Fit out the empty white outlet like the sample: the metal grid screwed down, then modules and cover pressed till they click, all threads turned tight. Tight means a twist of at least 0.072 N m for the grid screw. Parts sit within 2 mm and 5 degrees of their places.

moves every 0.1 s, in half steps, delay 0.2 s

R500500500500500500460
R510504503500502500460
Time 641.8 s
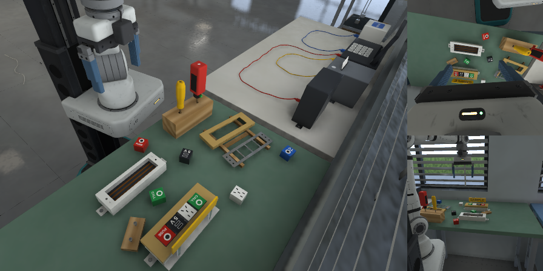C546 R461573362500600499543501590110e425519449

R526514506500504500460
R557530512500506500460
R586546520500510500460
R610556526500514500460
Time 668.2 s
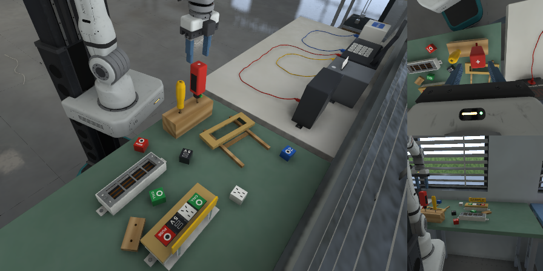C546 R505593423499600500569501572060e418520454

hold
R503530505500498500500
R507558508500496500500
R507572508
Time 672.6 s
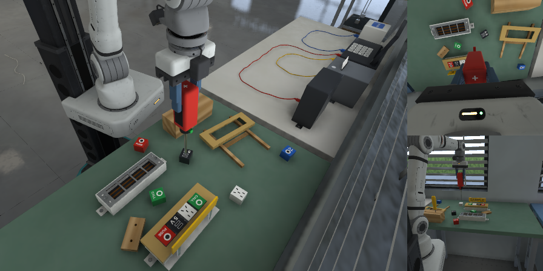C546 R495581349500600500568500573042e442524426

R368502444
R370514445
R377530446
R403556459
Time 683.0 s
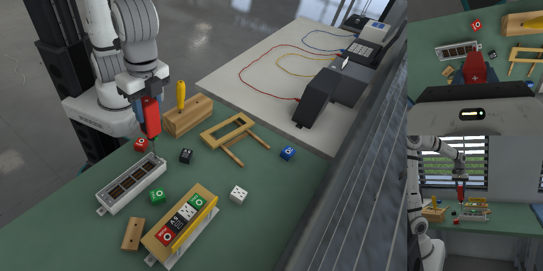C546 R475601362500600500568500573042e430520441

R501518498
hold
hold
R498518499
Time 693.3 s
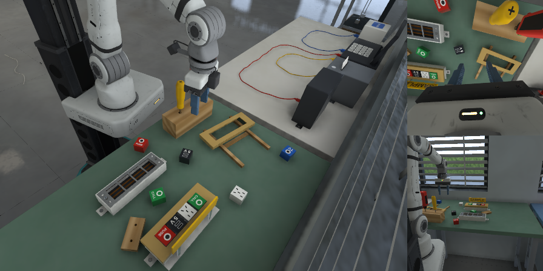C546 R506613382500600501540499592052e439521439

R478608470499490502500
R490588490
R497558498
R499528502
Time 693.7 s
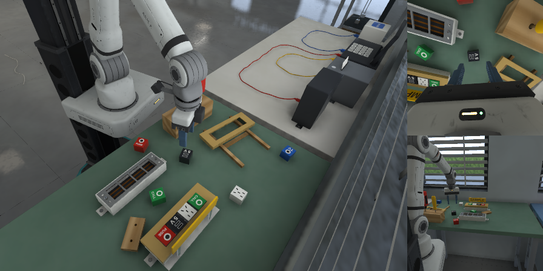C546 R499633371500600501529499596052e445524429

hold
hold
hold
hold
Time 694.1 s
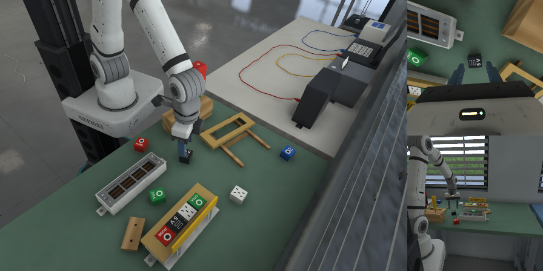C546 R498641371500600501528500596052e448526426

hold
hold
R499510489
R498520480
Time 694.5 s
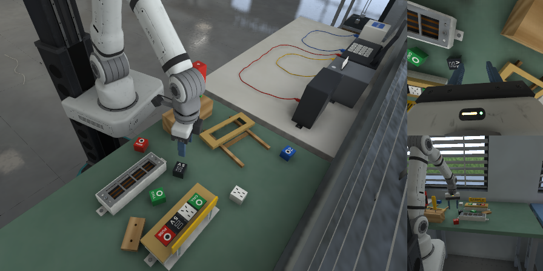C546 R498641371500600500528500596052e448526426

R497528478500502500500
R498524486
R498522493
R500518497
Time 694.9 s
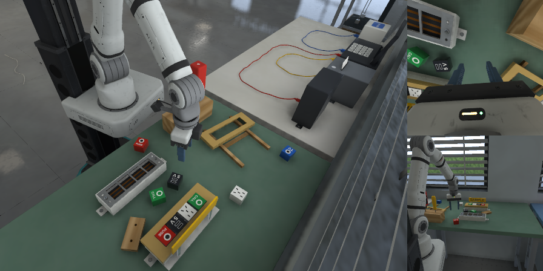C546 R498644368500600500529500596052e450527423

R500516500
R500512500
hold
hold
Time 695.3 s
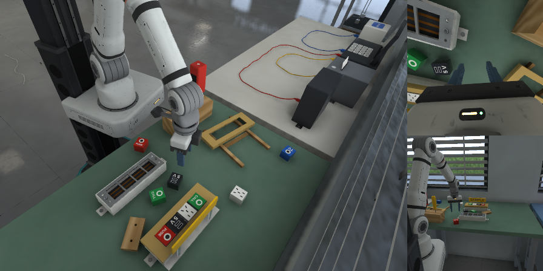C546 R498648367500600500529500596052e452528420

hold
R500500500500500500460
R500500500500500500460
R500500500500500500460
R500498500500500500460
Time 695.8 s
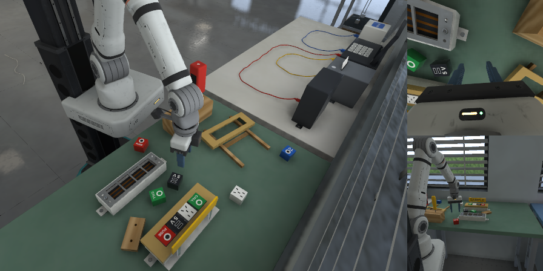C546 R498649367500600500529500596052e452529420

R500498500500500500461
hold
hold
hold
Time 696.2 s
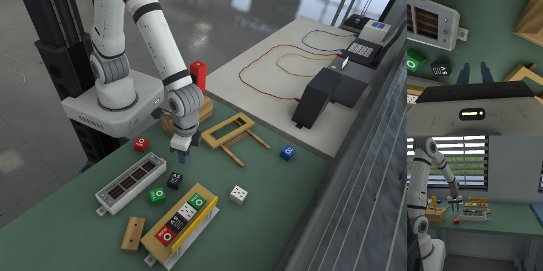C546 R498649367500600500529500596021e452529420

hold
hold
hold
hold
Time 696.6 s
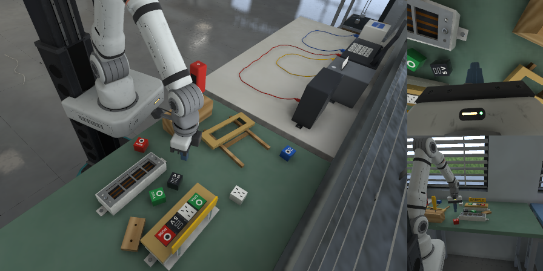C546 R498649367500600500529500596000e452529420

R499500502500500500540
R499500502500500500540
R500500500500500500540
R500500500500500500540
R500500500500500500540
R500500500500500500535
hold
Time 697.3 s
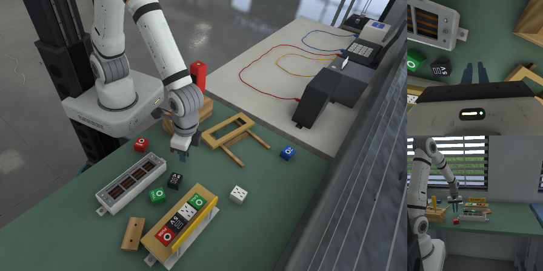C546 R498649367500600500529500596017e452529420

hold
hold
hold
R500488500
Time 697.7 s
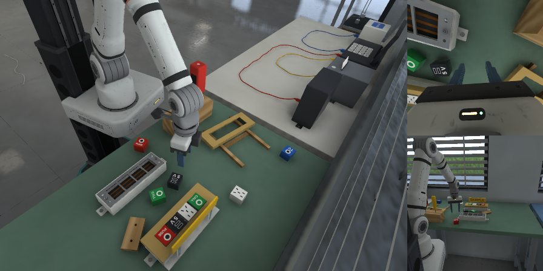C546 R498649367500600500529500596052e452529420

R500470500
R500458500
R500458500
R500468500
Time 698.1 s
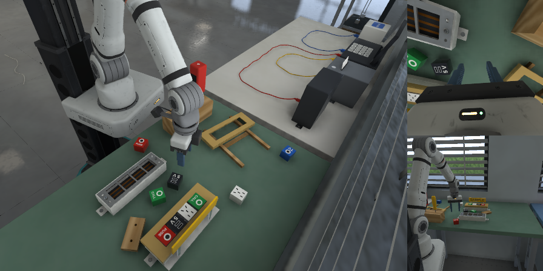C546 R498647367500600500529500596052e451528421

hold
hold
hold
R500488500
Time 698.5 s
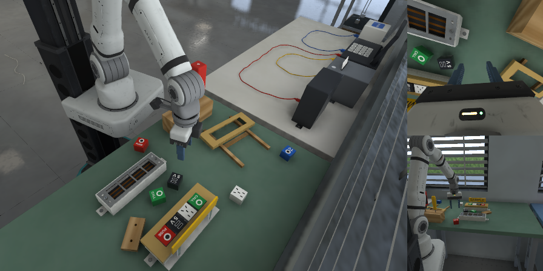C546 R498640367500600500529500596052e449526424

R500478500
R500492500
R500518500
R500524500
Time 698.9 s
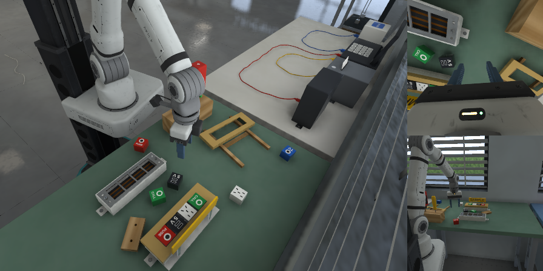C546 R498637367500600500529500596052e448526425

hold
hold
hold
hold
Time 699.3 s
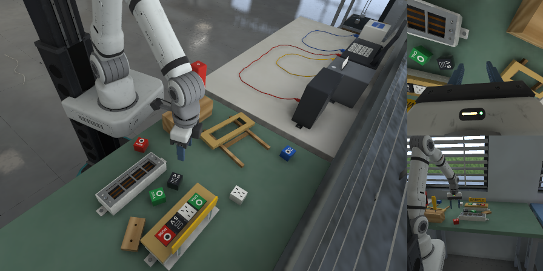C546 R498641367500600500529500596052e449527423

R495500483
R488500460500502500500
R479500427500504500500
R474500408500506500500
R476500415
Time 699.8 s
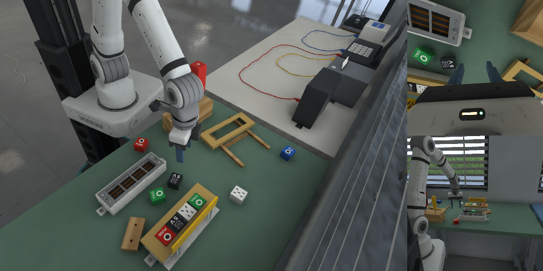C546 R497641363500600500530500596052e449527422

R483500441500504500500
R492500471
hold
R498500499
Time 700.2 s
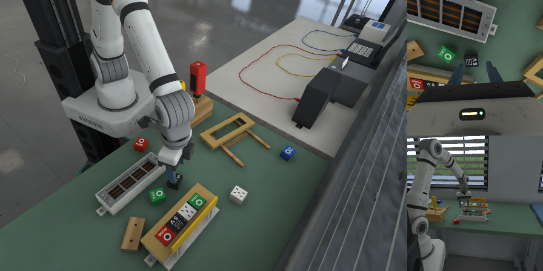C546 R492641348500600501533499595052e450531413

hold
hold
hold
R500514500498498499500
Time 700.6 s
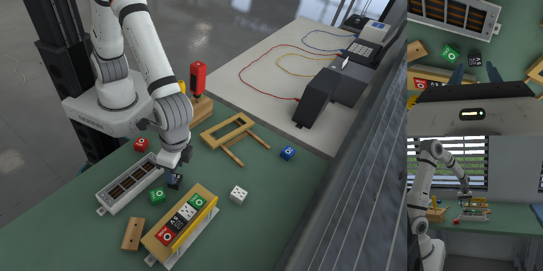C546 R492641346500600500533500594052e450531412

R499528502498496499500
R497536500
R497530500
R499524502
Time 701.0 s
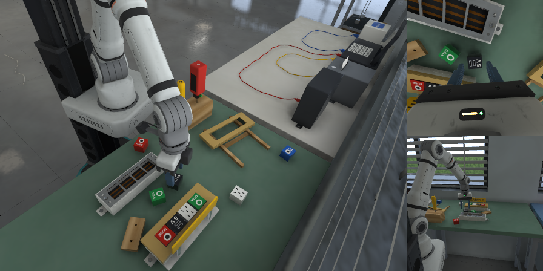C546 R492644347500600500532500595052e450531411

R500518500
hold
hold
hold
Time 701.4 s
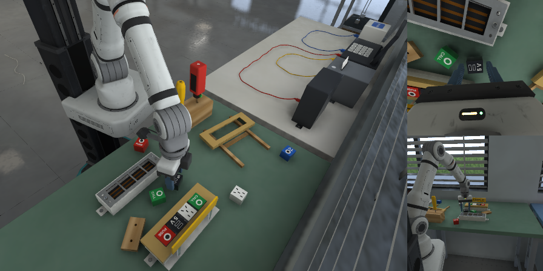C546 R492649347500600500531500595052e452533409

R500500500500500500460
R500500500500500500460
R500500500500500500460
R500498500500500500460
hold
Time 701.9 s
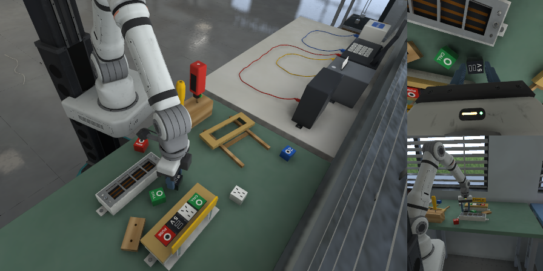C546 R492649346500600500531500595040e452533409

hold
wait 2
R500482500
R499462502500498500500
R491436498500486500500
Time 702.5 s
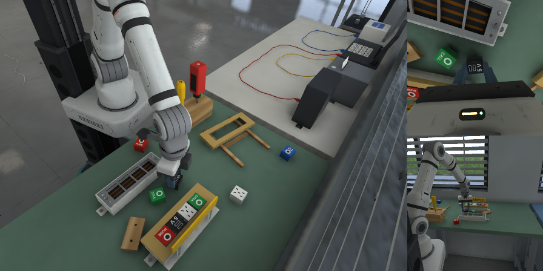C546 R492649346500600500531500595037e452533409

R480424497500470500500
R461424492500448500500
R443436491500426500500
R429456487500410500500
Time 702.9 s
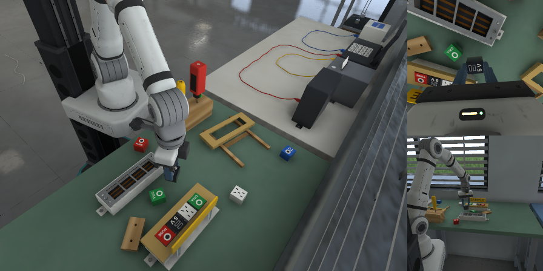C546 R489636346500600500518500598037e448530414

R418472484500402500500
R414484483500402500500
R414494483500410500500
R422514486500430500500
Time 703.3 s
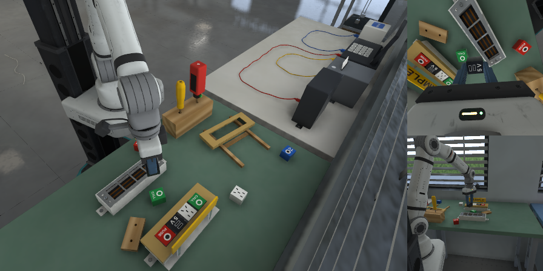C546 R474628343500600500458500591037e440526419

R433532488500452500500
R459540493500474500500
R483540499
R497526500499498502500
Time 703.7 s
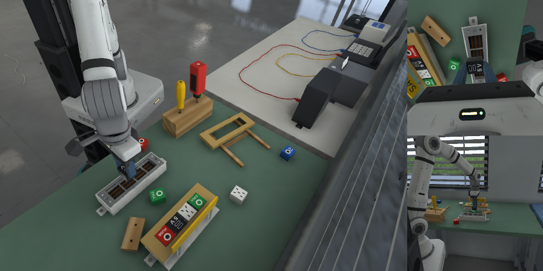C546 R461630341500600500425500566037e435526418

hold
hold
hold
hold
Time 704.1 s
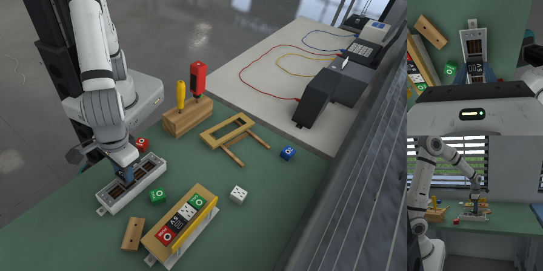C546 R458636341500600500422500563037e435527416

R502506501
R500514503
R499522502
R499522502
R500524500
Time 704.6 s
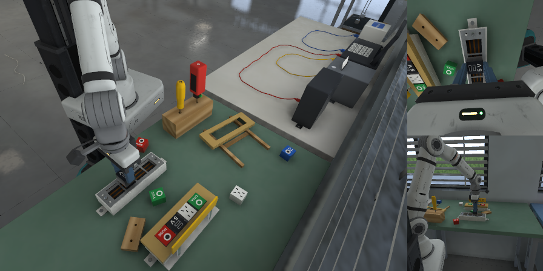C546 R458638341500600500422500563037e436527415

R500526500
R500528500
R500528500
R500526500
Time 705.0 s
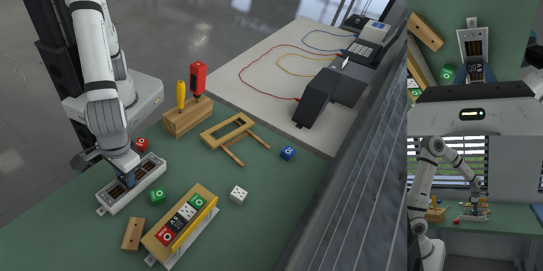C546 R458643341500600500422500563037e436528413

R501528498
R501530498
hold
hold
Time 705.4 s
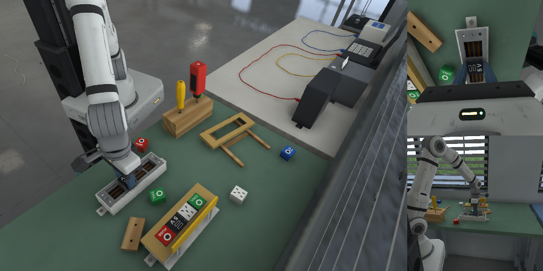C546 R458644341500600500422500563037e437528411

R501518498
R501506498
R501500498
R501496498
R501494498
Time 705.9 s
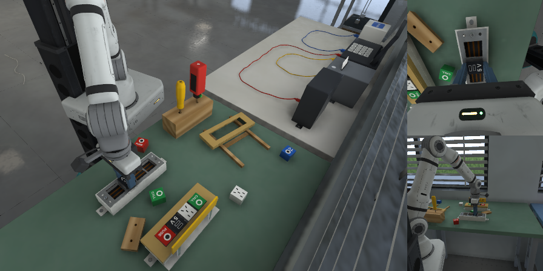C546 R458644341500600500422500563037e437528412

hold
hold
R501494498500502500513
hold
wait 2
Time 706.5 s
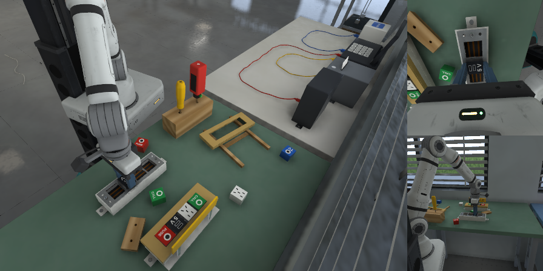C546 R458644341500600500422500563038e437528412

hold
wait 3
R500482500500500500503
R499462504500502500500
R501446524500514500500
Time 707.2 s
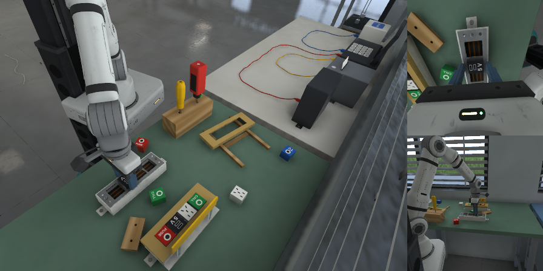C546 R458643341500600500423500563050e437528412

R503444548500528500500
R504456569500552500500
R503472579500574500500
R504486585502590501500
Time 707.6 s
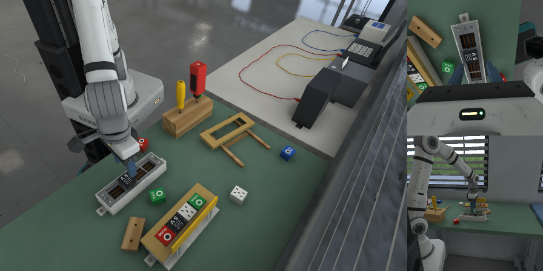C546 R459633347500600499431500573053e435525420

R504494588502594501500
R504500588502592501500
R504506585500586500500
R505522578501566498500
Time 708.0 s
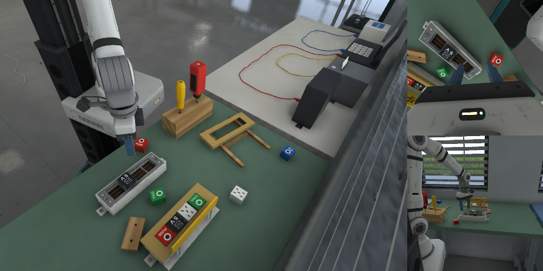C546 R460630364499600499485500599053e431521435

R502538568501544498500
R502548542502522501500
R501546518502508501500
R502530501
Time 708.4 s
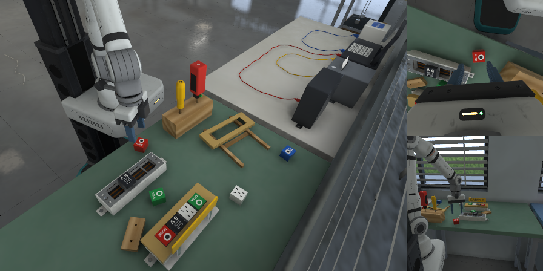C546 R461636379500600499526500597053e428520445

hold
hold
hold
hold
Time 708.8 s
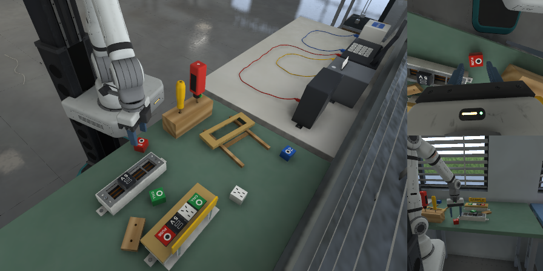C546 R461641380500600500527500596053e429520442

R499514502
R499528504
R500536503
R502530501
R500524500
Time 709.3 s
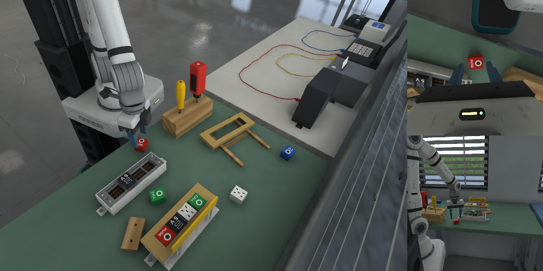C546 R461644380500600500527500596053e430520440

R500518500
R499510502
R500504500
hold
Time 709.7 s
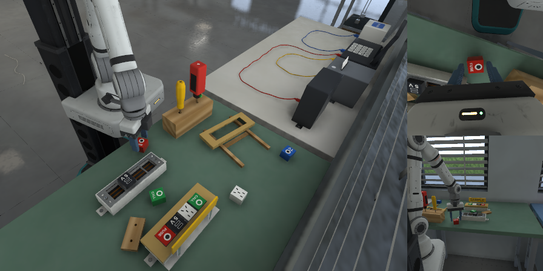C546 R461649380500600500527500596053e432521436

R500500500500500500460
R500500500500500500460
R500498500500500500460
hold
R500500500500500500460
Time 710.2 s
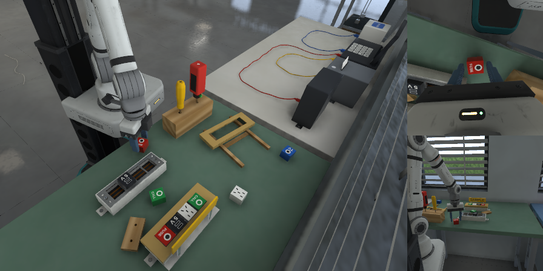C546 R461649380500600500527500596048e433521436

R500500500500500500490
R500500500500500500490
R500500500500500500490
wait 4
R500482500
R500462497500504500500
R497444485500516500500
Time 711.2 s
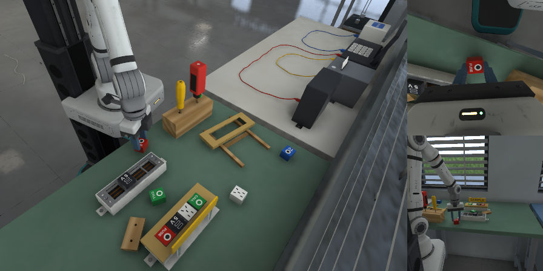C546 R461649380500600500527500596037e432521436

R494440469500532500500
R493446451500556500500
R490456441500578500500
R489468433500594500500
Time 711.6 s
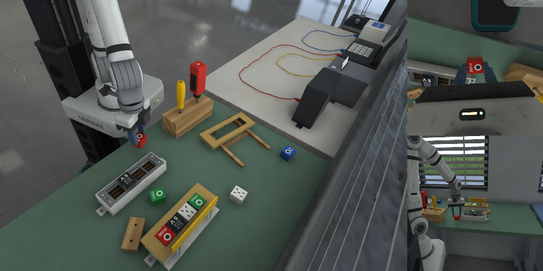C546 R460640377500600500537500593037e429520441

R487474429499600502500
R489478427500602503500
R487482426500602503500
R487484426500602500500
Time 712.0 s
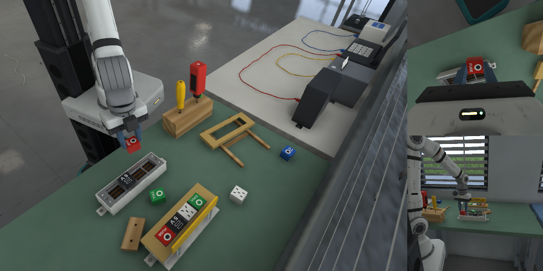C546 R458632365500600500583500555037e430521437

R487486426500600500500
R486488425500598500500
R486496425499592502500
R487508429499574502500
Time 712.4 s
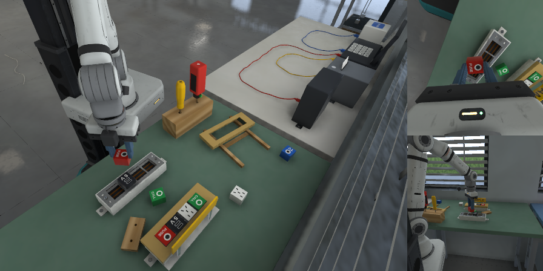C546 R455629350500600500599500488037e432523427

R488522437499552502500
R492534458500528500500
R496538482
R501526498
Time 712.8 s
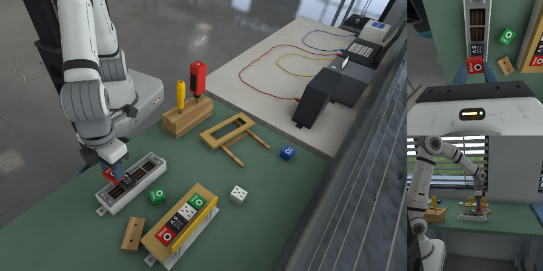C546 R453629337500600500582500443037e433527415

hold
hold
hold
R500500500
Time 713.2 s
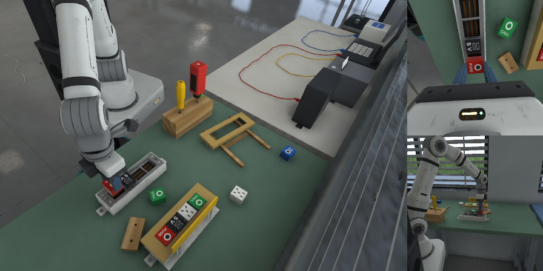C546 R452635333500600500577500437037e434528411

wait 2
R499508502
R500518503
R500524503
R500522500
R500524500
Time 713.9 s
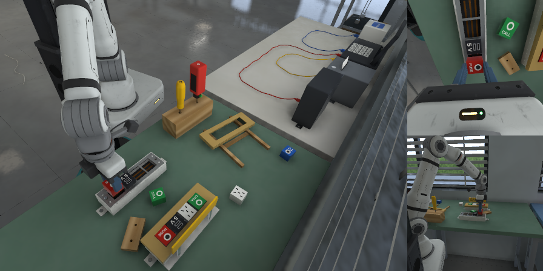C546 R452637334500600500578500437037e434529411

R500526500
R500528500
R500526500
R500524500
